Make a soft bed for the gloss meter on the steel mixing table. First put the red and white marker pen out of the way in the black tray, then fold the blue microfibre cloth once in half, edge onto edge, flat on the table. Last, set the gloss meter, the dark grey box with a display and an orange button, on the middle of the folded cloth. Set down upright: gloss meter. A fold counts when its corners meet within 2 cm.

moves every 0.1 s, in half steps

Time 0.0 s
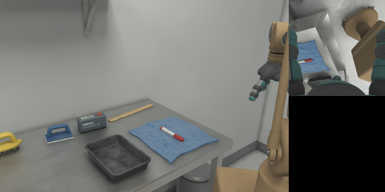C521 R613582468500600500486500401133t500420620i570540620m430540620e584483377

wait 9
R498500501
R490504503500494500500t500504500i497498500m503498500
R481508507500486500500t500507500i494496500m506496500
R470512510500476500500t500510500i492495500m508495500
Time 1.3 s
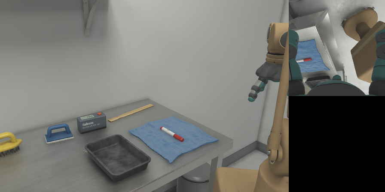C521 R611583469500600500491500400132t500424620i566538620m434538620e584483377

R462516514500470500500t500510499i491495499m509495499
R455518516500466500500t500511499i491495499m509495499
R451520517500462500500t500511499i491495499m509495499
R451520517500462500500t500511500i491495500m509495500
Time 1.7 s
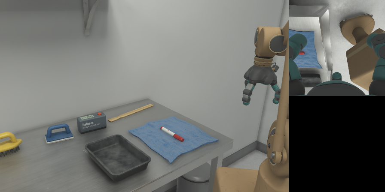C521 R604586472500600500512500401109t500435619i556533620m444533620e583484381

R451520519501462502500t500511500i490494500m510494500
R451520519501462502500t500511500i490494500m510494500
R449520518500462500500t500512499i490494499m510494499
R449520518500462500500t500512497i490494497m510494497
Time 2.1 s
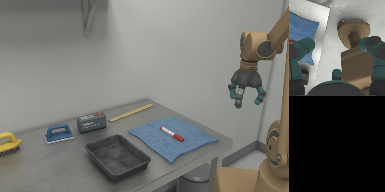C521 R592591476500600500543500410081t500450619i544526619m456526619e582485386

R451520517501462502500t500511493i490494494m510494494
R451520517501462502500t500511492i490494493m510494493
R451520517500462500500t500510494i490494493m510494493
R449520518500462500500t500505496i495497496m505497496
